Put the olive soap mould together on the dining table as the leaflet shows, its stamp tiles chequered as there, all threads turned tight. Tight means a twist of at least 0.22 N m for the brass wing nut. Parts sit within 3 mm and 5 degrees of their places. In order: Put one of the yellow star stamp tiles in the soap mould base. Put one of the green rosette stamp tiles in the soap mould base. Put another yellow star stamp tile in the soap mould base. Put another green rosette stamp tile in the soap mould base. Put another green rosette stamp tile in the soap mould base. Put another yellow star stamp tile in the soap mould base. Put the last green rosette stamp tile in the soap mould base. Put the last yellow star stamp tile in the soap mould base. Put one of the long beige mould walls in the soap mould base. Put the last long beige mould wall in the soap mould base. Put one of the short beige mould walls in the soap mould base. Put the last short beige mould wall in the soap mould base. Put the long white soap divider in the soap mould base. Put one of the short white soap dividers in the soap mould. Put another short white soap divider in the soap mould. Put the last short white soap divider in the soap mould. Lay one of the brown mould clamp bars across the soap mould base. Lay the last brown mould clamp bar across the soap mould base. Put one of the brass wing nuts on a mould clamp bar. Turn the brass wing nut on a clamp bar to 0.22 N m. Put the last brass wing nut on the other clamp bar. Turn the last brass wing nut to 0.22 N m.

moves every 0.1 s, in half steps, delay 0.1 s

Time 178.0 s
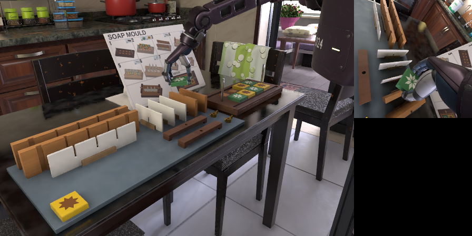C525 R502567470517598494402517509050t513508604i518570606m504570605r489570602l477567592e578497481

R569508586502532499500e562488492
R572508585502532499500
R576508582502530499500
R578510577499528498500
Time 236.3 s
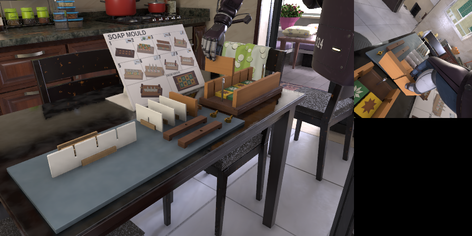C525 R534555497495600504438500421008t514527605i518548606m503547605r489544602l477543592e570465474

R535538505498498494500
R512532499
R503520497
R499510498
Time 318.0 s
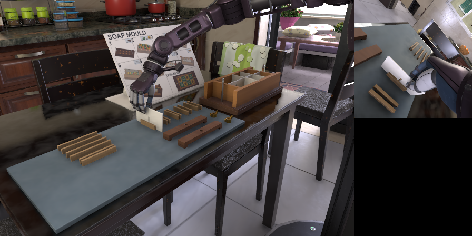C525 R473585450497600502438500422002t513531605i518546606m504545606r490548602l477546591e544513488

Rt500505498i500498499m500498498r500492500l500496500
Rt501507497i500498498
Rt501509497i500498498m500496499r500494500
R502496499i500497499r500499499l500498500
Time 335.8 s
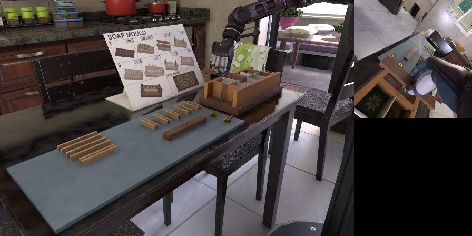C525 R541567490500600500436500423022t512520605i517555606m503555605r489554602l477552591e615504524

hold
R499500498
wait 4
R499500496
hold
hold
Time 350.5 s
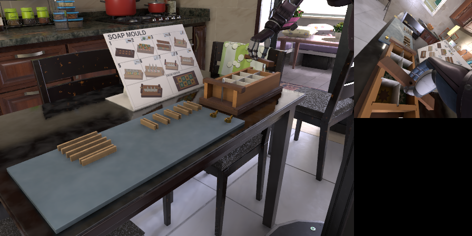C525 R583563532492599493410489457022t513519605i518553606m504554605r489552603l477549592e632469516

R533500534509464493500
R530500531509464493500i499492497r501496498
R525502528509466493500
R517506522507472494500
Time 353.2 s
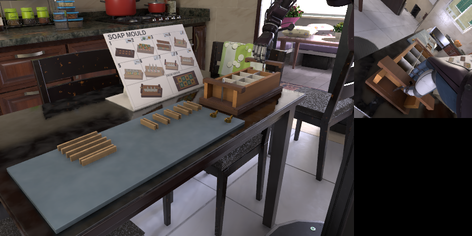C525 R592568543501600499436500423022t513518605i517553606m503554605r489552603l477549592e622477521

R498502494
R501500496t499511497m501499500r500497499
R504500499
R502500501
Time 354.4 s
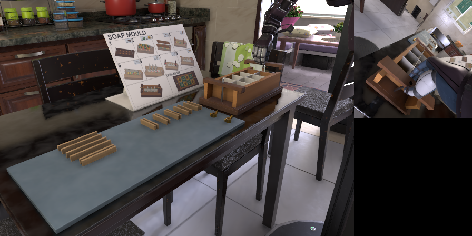C525 R592570543501600498436499423022t512518604i517553605m504553605r489552602l477549592e622479522

R499504498501500502500t501520495i500489496m500498499r501496499
R499512498501502504500t503530490i500483494m500495498r501495498
R499514498499504504500t504534486i499481492m500493497r501494498
R499512496t503534486i498480492
R496508495501502502500
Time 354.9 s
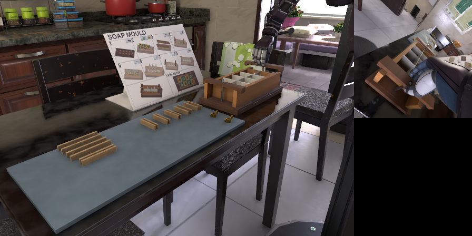C525 R592572543499600498435498424021t513520604i518553606m504553605r490552602l477549592e622481522

R496504495i502478492m500493498
R498502494i504478491
R499502496
R499500498
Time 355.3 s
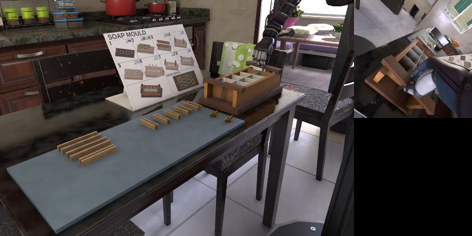C525 R592574543498600498434497425020t514520604i516553606m503552605r490550602l477549592e623482522

R500500500
R498502501
R496502499t500533486
R495502497
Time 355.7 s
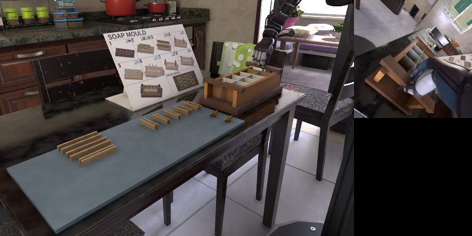C525 R592574543498600498435497424020t514520604i517553606m503552605r490550602l477549592e623482522

R498504494
R499506496500496500500
R499508496500494500500t500525492i500483494m500495498r500496499
Rt500509498i500494498m500498499r500499499
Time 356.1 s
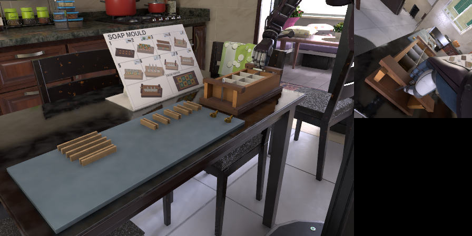C525 R592575543498600498435497424020t513520604i517553606m503552605r490551602l477549592e622483522

Rt500499500i500501500m500501500r500501500l500501500
Rt501497500i499504500m500503500r500503500l500504500
Rt500496500i500505500m500505500r500504500l500506500
Rt500493499i500511499m500510500r500508500l500515500
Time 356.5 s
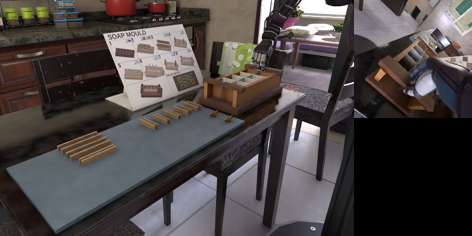C525 R592576543498600498436497423025t513517605i517555606m503554605r490552602l477550592e622484523

Rt499496500i501508500r500509500l499512500
Rt499500500r500508500l500509500
Ri500501500
Rt500503500
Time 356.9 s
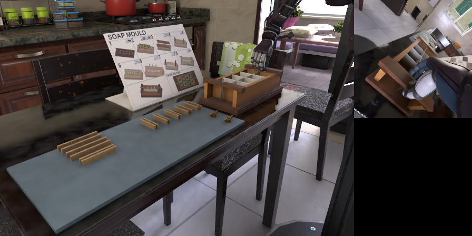C525 R592576543498600498436497423039t513513605i518564606m503563605r489563602l477565592e622484523

Ri500499500
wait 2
R498482499
R497468497t500501500i500498500r500498500l500499500
R496464493500496500500t500506499i500496499m500498499
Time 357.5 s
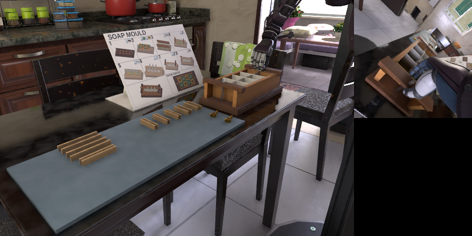C525 R592575543498600498436497423036t513515605i517563606m503564605r489564602l477565592e622483522

R492466486496492501500t500501500i500499500m500499500
R480470473490484503500t500501500m500498500
R467476457487474504500t500499500i500501500
R457482444485468504500
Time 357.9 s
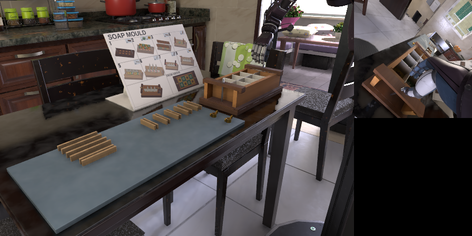C525 R590567540497600495441494419032t513518604i517562606m503562605r490562602l477564592e622478521

R453486437485466504500
R452490433487466504500
R450492429488466501500
R444494420488464501500
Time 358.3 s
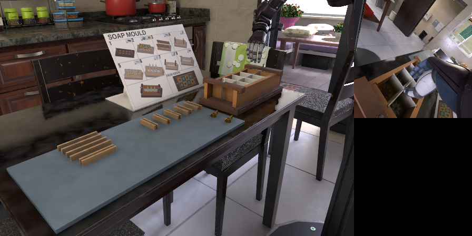C525 R579564525497598483466483407032t513517604i517562605m503561605r490562602l477564592e613476522

R440496415490464503500e464514506
R441500411495464504500
R441502411497466503500
R440504407499468504500
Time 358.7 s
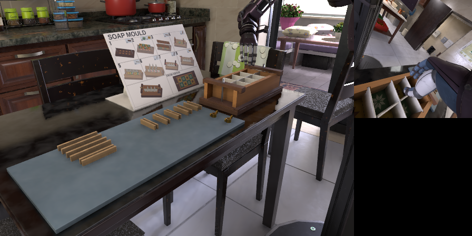C525 R569564510501597477489478403032t513517604i517562605m503561605r490562602l477564592e608478523

R439508405502468506500
R439510405504468507500
R438514408504468507500
R439518411506468507500
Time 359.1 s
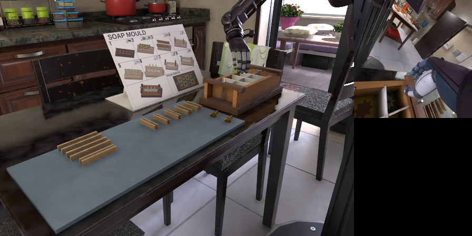C525 R556566490503598479514479403032t513517604i517562605m503561605r490562602l477564592e597483523

R440520415509466508500
R443524425509466510500
R448528434509466508500
R452532447510466507500
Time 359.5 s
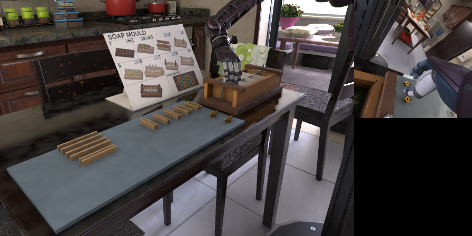C525 R542571471502599486542487410032t513517604i517562605m503561605r490562602l477564592e578500519

R456536463512466505500
R462540476512466505500
R467542487512466505500
R476540495511472503500e457528467
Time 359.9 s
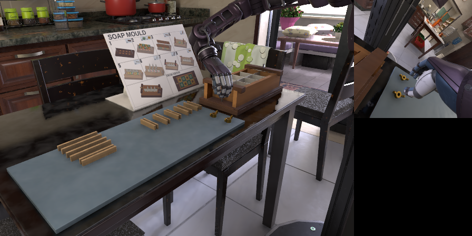C525 R533579464501600494564495423032t513517604i517562605m503561605r490562602l477564592e566512511

R484538501509480502500e468516474
R492530502505490503500e481510485
R500522500e491506492
R502512499
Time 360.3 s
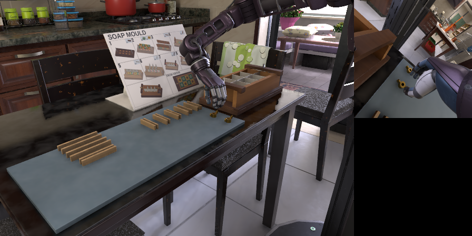C525 R530586464500600499573499432032t513517604i517562605m503561605r490562602l477564592e562514507

R502506499
hold
hold
hold
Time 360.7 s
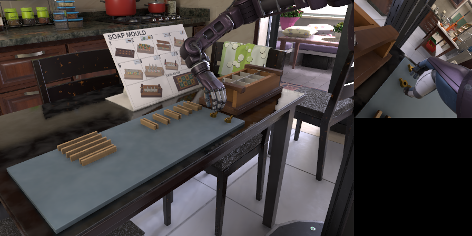C525 R530588464500600500573500431032t513517604i517562605m503561605r490562602l477564592e561515507

hold
hold
R504500499
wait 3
R502508499
R502518499
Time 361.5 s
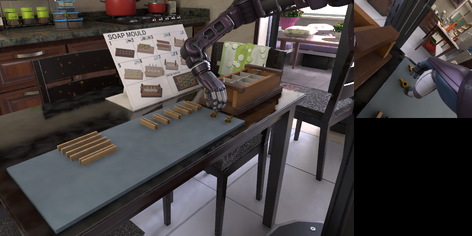C525 R530588464500600500573500431032t513517604i517562605m503561605r490562602l477564592e562515507

R501524498502498499500
R501526498t500504500i500495500m500495500r500494500l500497500
R501522498500500500500
R499516498t500504500i500495500m500495500r500494500l500497500
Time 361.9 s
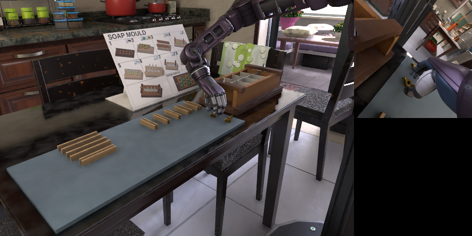C525 R530593464500600500573500432030t513518604i517561605m503560605r489560602l477564592e561517506

Rt500503500i500495500m500495500r500494500l500497500
Rt500503500i500495500m500495500r500494500l500496500
R502498499t500503500i500495500m500495500r500494500l500496500
Rt500503500i500495500m500495500r500494500l500495500
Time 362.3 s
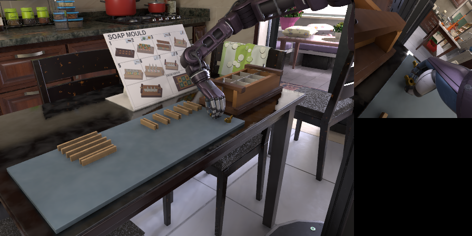C525 R530595464500600500573500432019t513523604i517554605m503553605r489552603l477559592e560518505

Rt500503500i500495500m500495500r500494500l500494500
Rt500501500i500494500m500495500r500494499l500494500
Rt500502499i500498499m500500499r500497499l500491500
Rt500508498i500497498m500500499
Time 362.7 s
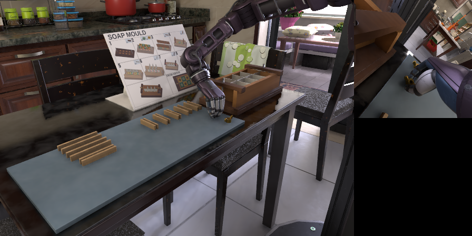C525 R530595464500600500573500432013t513524605i518549606m503548606r489545602l477552592e560518505

hold
R501490498t500509498m501498500
R502478499500502500500t500507498i500496499
R507460509498510501500r500498499
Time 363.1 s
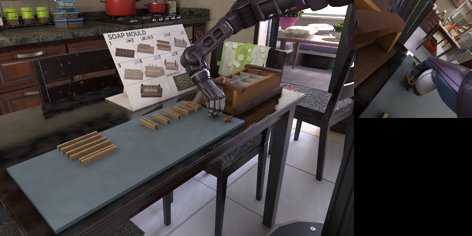C525 R530594464500600500573500432012t513525604i518550605m503549606r489545602l477546592e561517506

R514446521495518504500m500497499
R520438532493526504500
R523438535491532505500
R525442536491536505500
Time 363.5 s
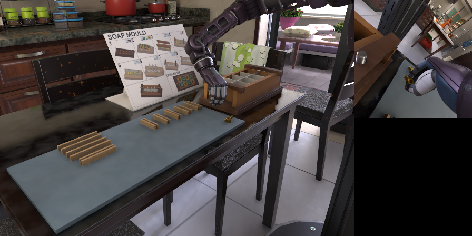C525 R533583469497600496562499421012t513525604i518549605m503549606r489544602l477546592e571507515

R526444538491536507500
R526442540491536507500
R524440539493534504500
R523442535498526501500
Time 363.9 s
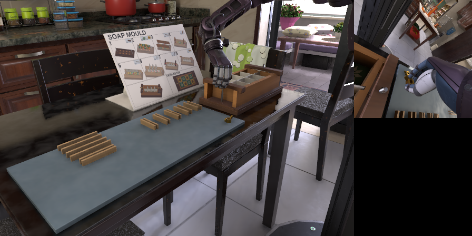C525 R537572477492599492542496409012t513525604i518549605m503549606r489544602l477546592e582497521

R517448530501518498500
R509464531508508491500
R503486532510500485500
R499512534510500485500
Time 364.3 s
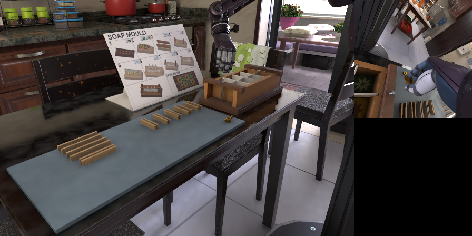C525 R541561484492600494528497404012t513525604i518549605m503549606r489544602l477546592e591487523

R498528530507502488500
R501528516504502493500
R502522506
R502514499
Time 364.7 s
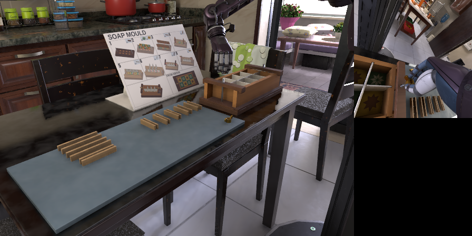C525 R541566491501600499527499404012t513525604i518549605m503549606r489544602l477546592e588490522

R499506498
R499502498
hold
hold
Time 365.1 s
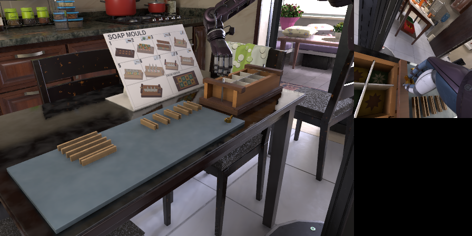C525 R541567491501600500527499404012t513525604i518549605m503549606r489544602l477546592e587491522

hold
R501502498499500502500
R501508498497500503500
R499512498
R499516498
